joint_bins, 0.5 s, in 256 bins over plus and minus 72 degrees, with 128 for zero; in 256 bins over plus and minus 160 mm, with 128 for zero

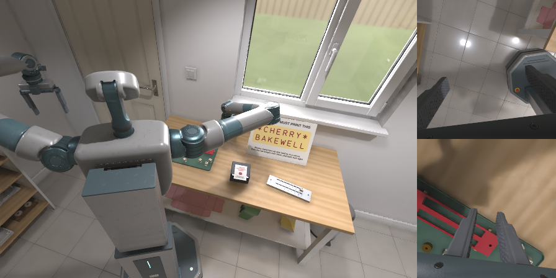R joints 92 72 -117 101 -95 66 -59, 511 -518 118, 0 0 -100, -100 3 0, 32. L joints -18 123 24 112 120 -81 32, 475 440 457, 0 0 -100, 0 -100 0, 128. Torso joints 794. Base. Camera -543 -174 1112, 72 -16 -67, -18 -98 4

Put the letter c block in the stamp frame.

124 101 131 110 135 127 122 63 128 128 128 128 128 128 128 255 129 128 128 128
